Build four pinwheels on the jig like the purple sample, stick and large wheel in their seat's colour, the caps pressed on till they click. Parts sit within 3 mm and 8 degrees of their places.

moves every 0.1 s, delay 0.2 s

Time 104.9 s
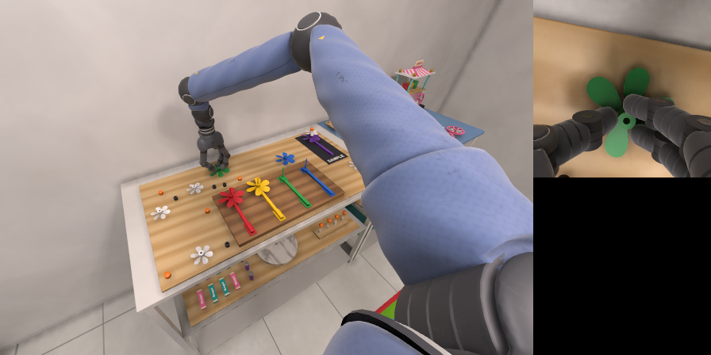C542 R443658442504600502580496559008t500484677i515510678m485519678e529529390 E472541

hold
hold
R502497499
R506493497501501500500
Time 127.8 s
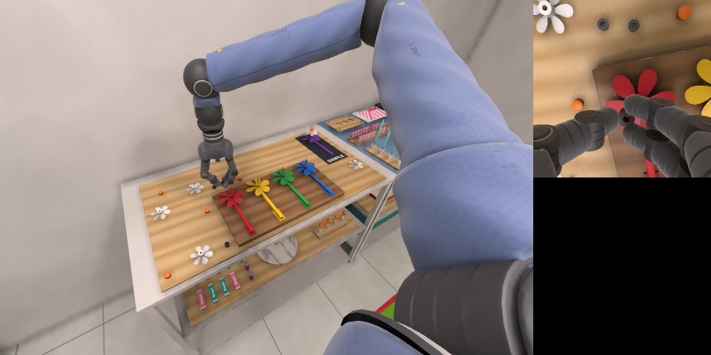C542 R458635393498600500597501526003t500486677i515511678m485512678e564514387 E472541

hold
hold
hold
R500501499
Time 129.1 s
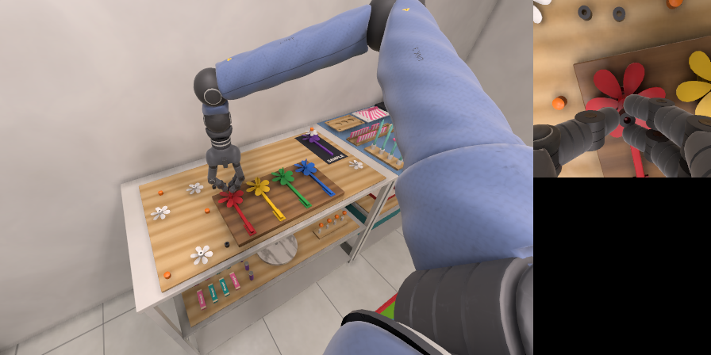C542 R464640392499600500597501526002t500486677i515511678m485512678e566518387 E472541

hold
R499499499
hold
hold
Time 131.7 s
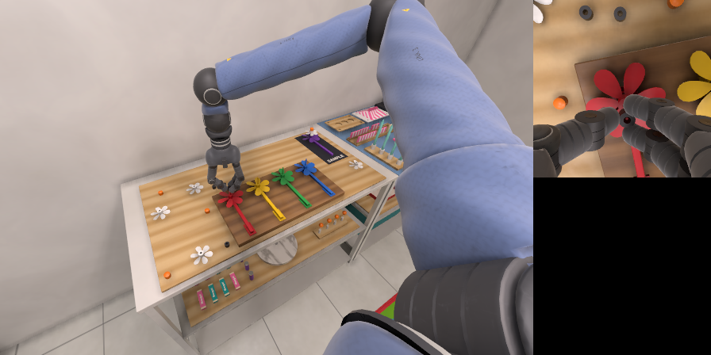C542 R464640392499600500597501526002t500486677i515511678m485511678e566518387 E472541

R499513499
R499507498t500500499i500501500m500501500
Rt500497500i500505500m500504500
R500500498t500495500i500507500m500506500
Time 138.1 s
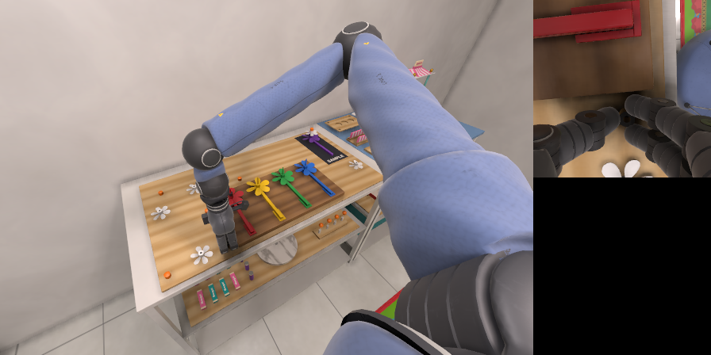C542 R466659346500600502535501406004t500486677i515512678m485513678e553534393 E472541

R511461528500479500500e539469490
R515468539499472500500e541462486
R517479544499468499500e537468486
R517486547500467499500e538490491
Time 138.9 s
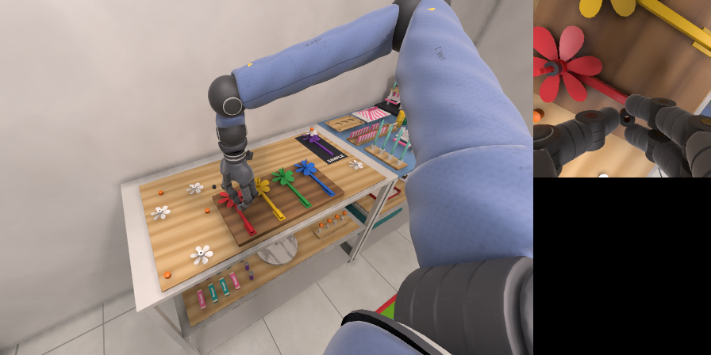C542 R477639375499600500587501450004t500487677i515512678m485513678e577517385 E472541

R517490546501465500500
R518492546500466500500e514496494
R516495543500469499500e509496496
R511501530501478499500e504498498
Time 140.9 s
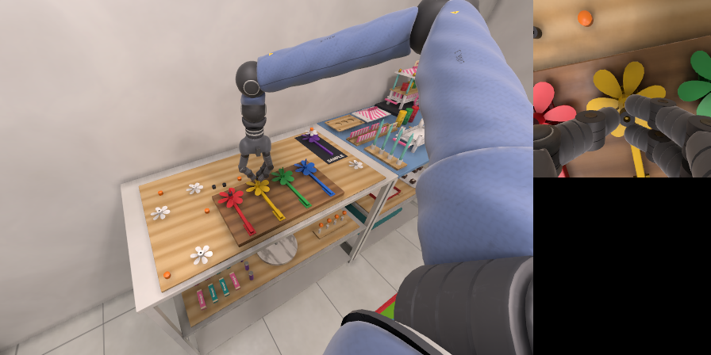C542 R489640406499600500597501526004t500487677i515512678m485513678e589518382 E472541

R499515499
R500512499m500499500
R500507499t500501500
Rt500499500i500501500m500501500
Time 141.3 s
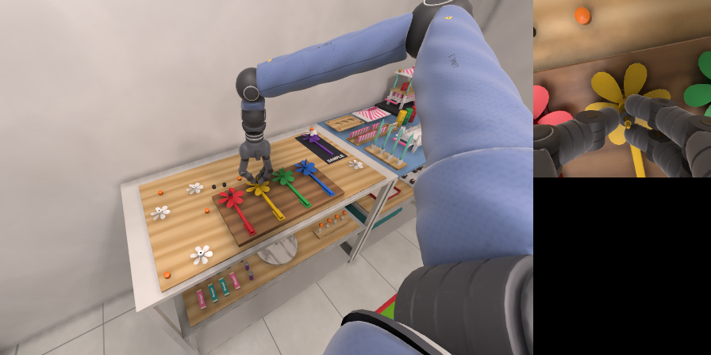C542 R489645406499600500597501526004t500487677i515512678m485513678e588521383 E472541

Rt500497500i500503500m500502500
Rt500496500i500504500m500504500
Rt500495500i500505500m500505500
Rm500503500
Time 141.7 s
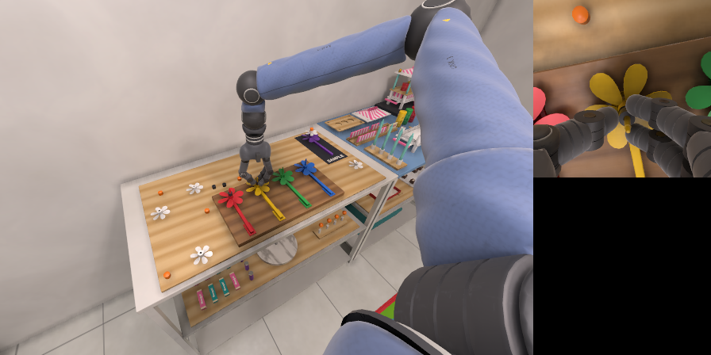C542 R489646406499600500597501526007t500485677i515513678m485515678e588522383 E472541

hold
R500499498
R500494498
R500488499t500497500i500503500m500503500e500491497
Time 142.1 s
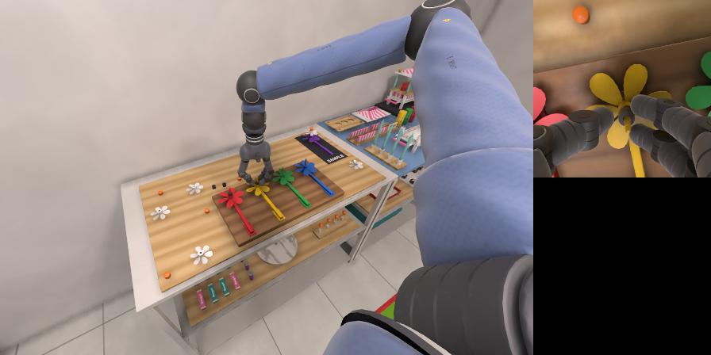C542 R489646406499600500597501526015t500481677i515517678m485518678e588522383 E472541

R499480500
R499475500500500499500i500503500
R500479499
R500486500
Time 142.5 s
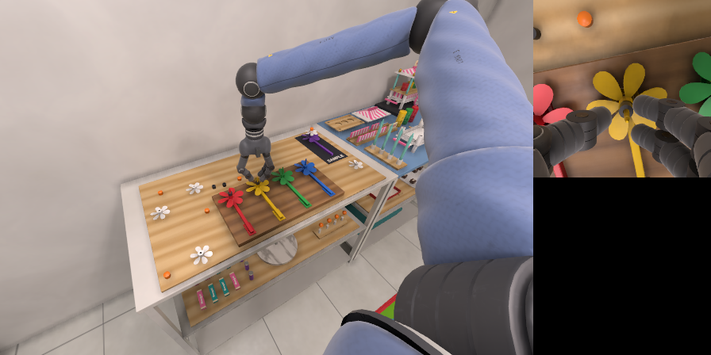C542 R489640406499600500597501526019t500478677i515520678m485520678e589518382 E472541

R500493499
hold
hold
hold
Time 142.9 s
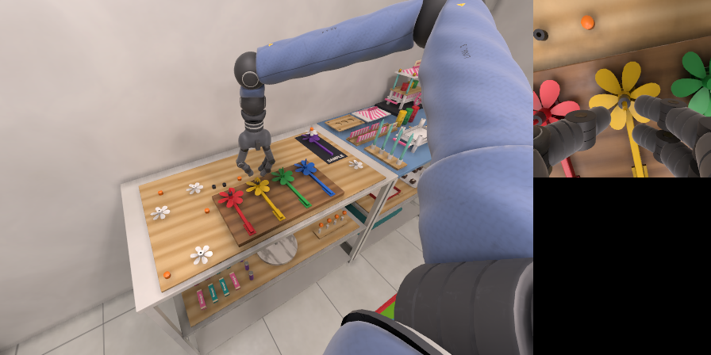C542 R489635407499600500597501526021t500478677i515521678m485521678e589515381 E472541

R497498499
R491497500
R476501503
R461508505t500501500i500499500m500499500
R447513507e449503513
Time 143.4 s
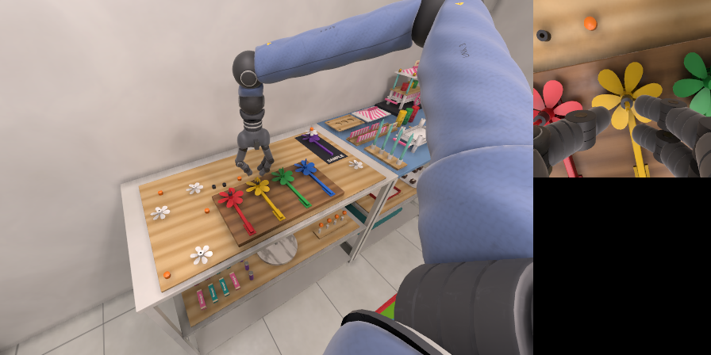C542 R488634407499600500597501526021t500478677i515521678m485521678e588515381 E472541

R439515508e442506513
R436517507501500501500e440510511
R439520507e442514509
R449524506e451517507
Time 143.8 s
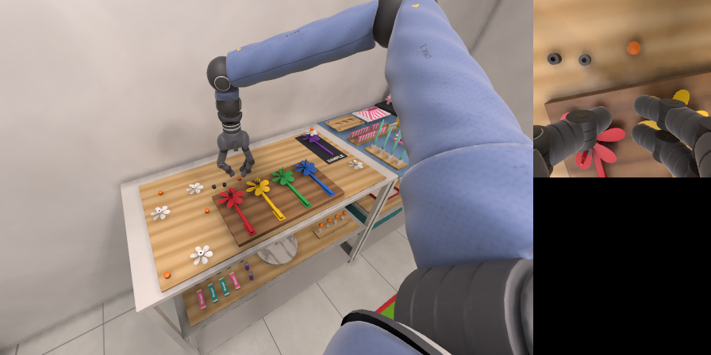C542 R467639410500600499597500526019t500479677i515520678m485520678e567516387 E472541

R461526504e462518505
R478524502e478517504
R492517501e492513503
R499509499500501501500e500505501
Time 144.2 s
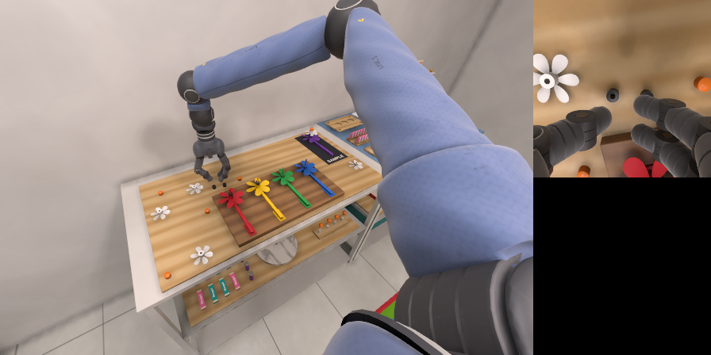C542 R446649413500600499597501526019t500479677i515520678m485520678e545523390 E472541

Re502502500
R500500499
hold
hold
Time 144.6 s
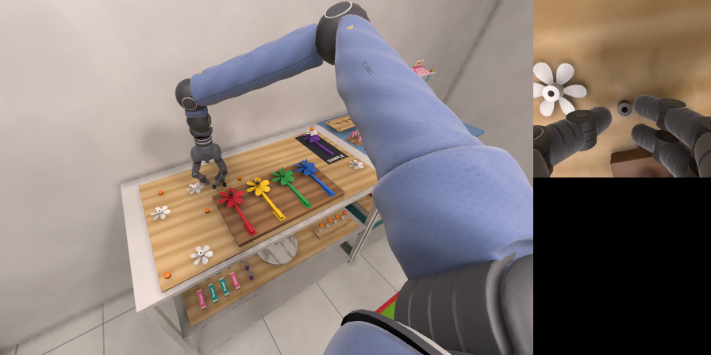C542 R443653414499600499597501525019t500479677i515520678m485520678e542525391 E472541

hold
R499507499
R499514499
R499516499
R500514499
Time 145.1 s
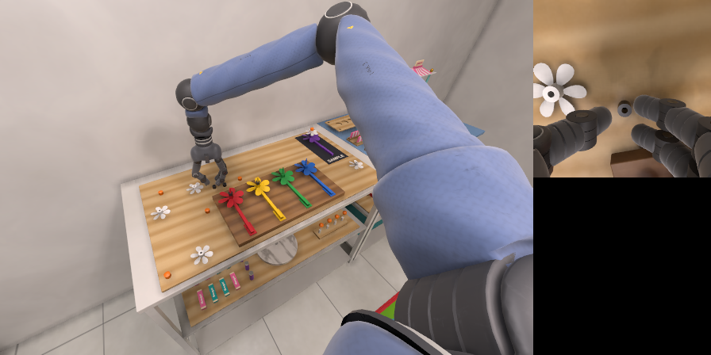C542 R443654414499600499597502525019t500479677i515520678m485520678e542526391 E472541

hold
hold
hold
hold
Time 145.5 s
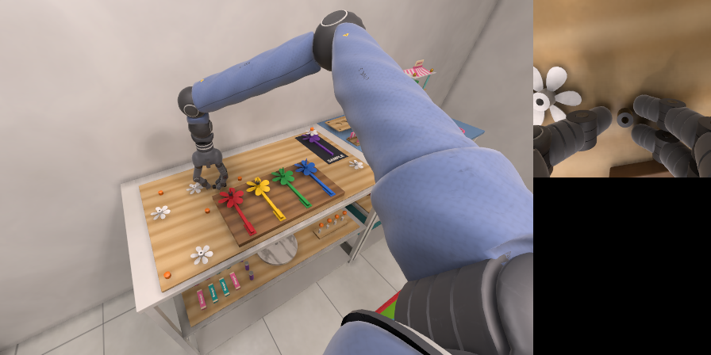C542 R443659414499600499597501525019t500479677i515520678m485520678e541529391 E472541

R499500499t500505500i500496500m500495500
Rt500506500i500495500
Rm500494500
R500500498t500506500i500495500m500494500
Rt500506500i500495500m500494500
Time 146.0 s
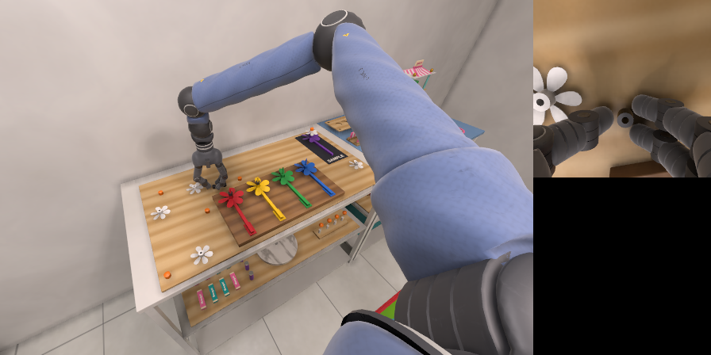C542 R443659414499600499597502525014t500481677i515517678m485517678e541529391 E472541

Rt500506499i500495500m500494499
Rt500502499i500495500m500494499
Ri500494500m500499499
Rt500504498i500499499m500498499
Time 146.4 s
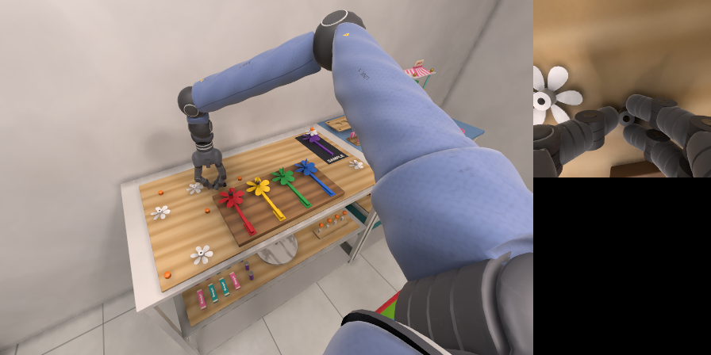C542 R443659414498600499597502525004t500486678i515513678m485512679e541529391 E472541

Rt500504499
Ri500500499
hold
hold
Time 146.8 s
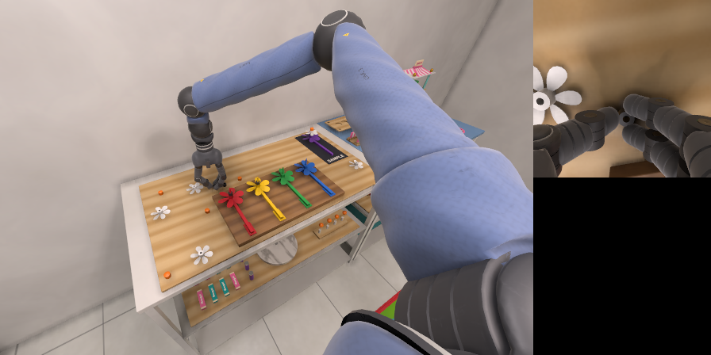C542 R443659414499600499597501525002t500486677i515511678m485511678e541529391 E472541

R501492499
R504484500
R517474501
R534471502
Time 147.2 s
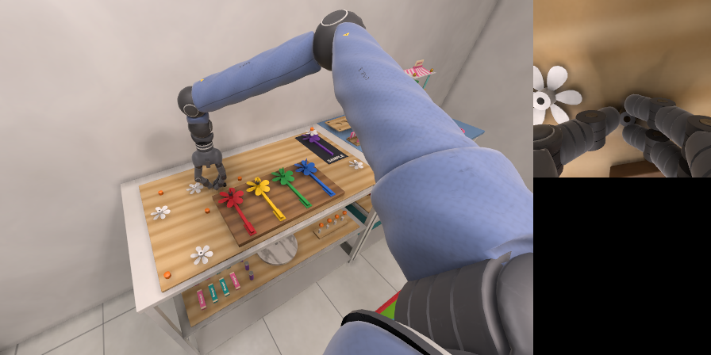C542 R444658414499600499597501525002t500487677i515512678m485511678e542528391 E472541

R549474504
R557482505
R560486506e554490492
R560488506e553491490
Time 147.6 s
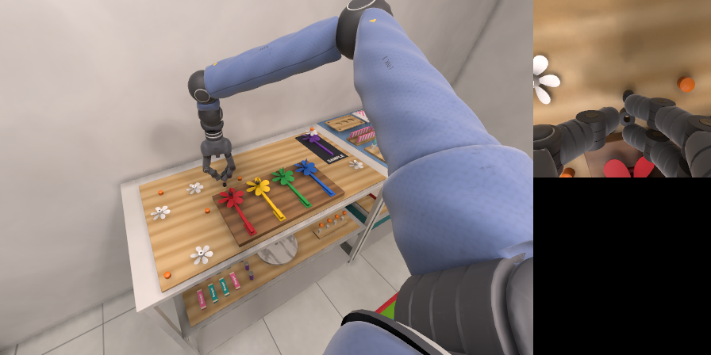C542 R456647415498600500597502525002t500487677i515512678m485511678e556522390 E472541

R560487506500500499500e553494488
R561488506e553497486
R561488506e552498484
R559488506e549499483
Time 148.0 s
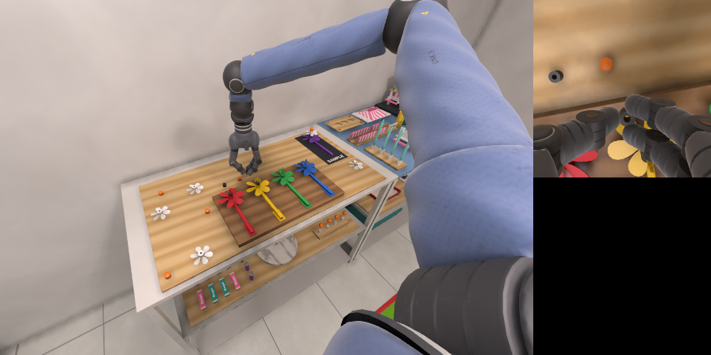C542 R482641418498600500597502525002t500487677i515512678m485511678e580518385 E472541

R551490504
R541493503
R527497502500500498500
R515500501
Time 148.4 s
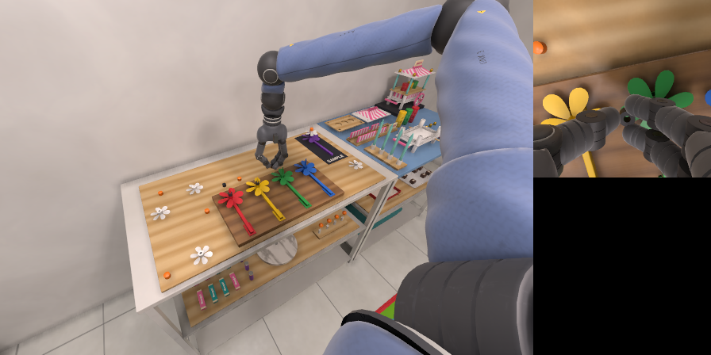C542 R506636421498600500597502525002t500487677i515512678m485511678e601518377 E472541

R506501500
hold
hold
hold
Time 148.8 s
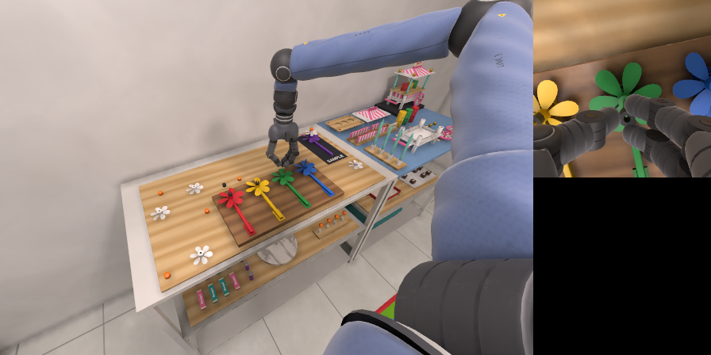C542 R515636422499600500597501525002t500487677i515512678m485511678e607519375 E472541

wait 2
R499499498
hold
R499499499
hold
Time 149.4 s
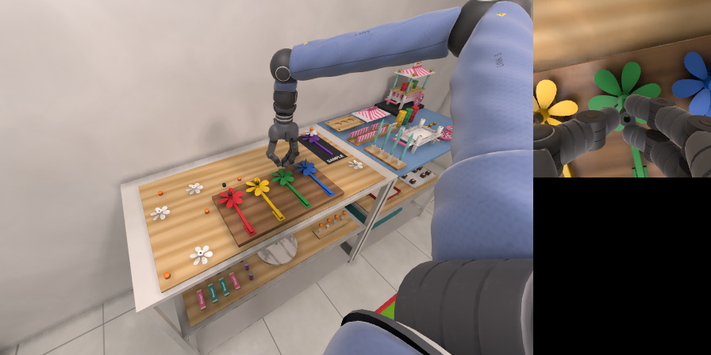C542 R515636421500600500597500525002t500487677i515512678m485511678e607519375 E472541

hold
R499502497
R499505496
R499510497
